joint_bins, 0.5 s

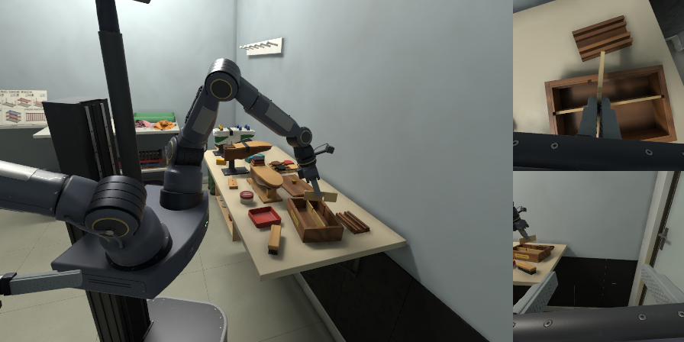R joints -17 -61 -77 108 19 74 68, 174 -481 1091, 91 42 -7, 42 -89 16, 110. L joints -49 52 -67 100 49 35 -35, 561 195 941, 41 1 -91, 3 -100 0, 4. Torso joints 503. Base. Camera 418 -653 1358, -10 92 -38, 99 12 5

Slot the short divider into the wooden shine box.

128 128 128 128 128 128 128 255 111 147 114 145 141 120 166 0 128 128 128 128
